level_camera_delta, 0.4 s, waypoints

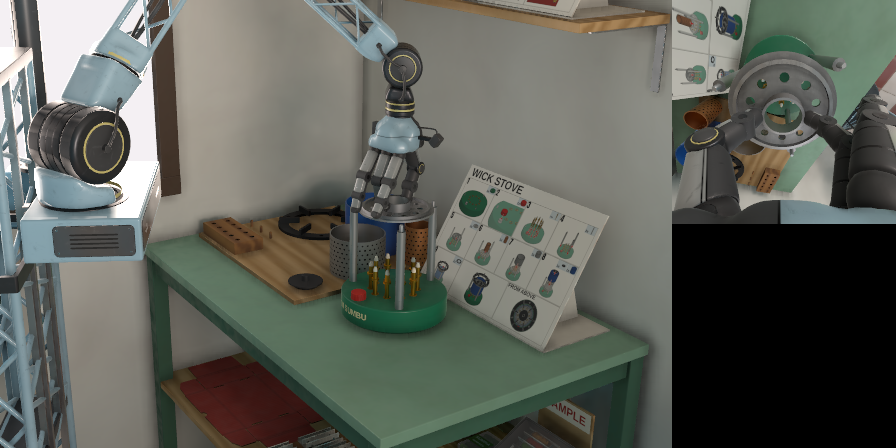R 129 652 1948, -2 100 -2, -64 -2 -77, 52, tips 0 -40 176, 30 106 171, 0 36 178, -30 95 176. Base. Camera 1717, 0 34 94, 100 -1 0

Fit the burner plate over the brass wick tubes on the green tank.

R499594500500501499485t500511498i500502499m500485496r500500500 B500500500
